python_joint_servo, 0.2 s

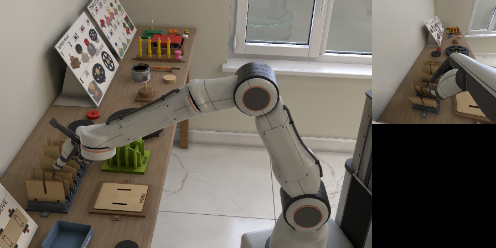R joints 19 19 100 -80 56 137, 662 -379 153, 57 -30 -76, -45 -89 1, 4, tips 21 48 177, 22 84 178, 9 62 105, -14 57 94, -31 55 85. Torso joints 394. Base. Camera 635 891 1023, -23 -82 -52, -96 26 1
arm.servo_j([0.338, 0.335, 1.747, -1.392, 0.975, 2.399])
arm.gripper.move(0.004)
arm.move_thumb(0.021, 0.048, 0.177)
arm.move_index(0.022, 0.084, 0.178)
arm.move_middle(0.009, 0.062, 0.105)
arm.move_ring(-0.014, 0.057, 0.094)
arm.move_little(-0.031, 0.055, 0.085)
torso.move(0.394)
base.move(0.000, 0.000, 0.000)

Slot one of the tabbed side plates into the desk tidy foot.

arm.servo_j([0.338, 0.345, 1.743, -1.395, 0.973, 2.406])
arm.move_index(0.022, 0.085, 0.178)
arm.move_little(-0.030, 0.055, 0.084)
